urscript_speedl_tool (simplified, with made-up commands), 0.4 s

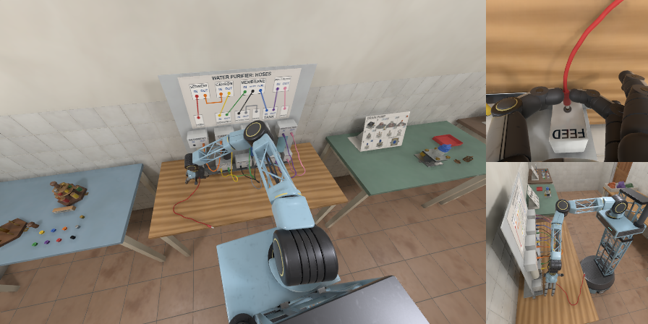R -332 1025 703, -7 97 24, -99 -4 -11, 6, tips 0 -17 157, 30 95 176, 0 13 161, -30 94 177. Base. Head -16 50. Camera 1894, 0 77 64, 100 0 0

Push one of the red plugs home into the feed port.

speedl(in_tool([-0.012, 0.000, 0.010, -0.01, 0.00, 0.03]), a=5)
rq_move(255)
set_thumb([0.000, -0.026, 0.016])
set_index([0.000, -0.011, 0.005])
set_middle([0.000, 0.033, 0.029])
set_ring([0.000, -0.005, 0.001])
set_base([0.000, 0.000, 0.000])
set_head([0.00, 0.00])
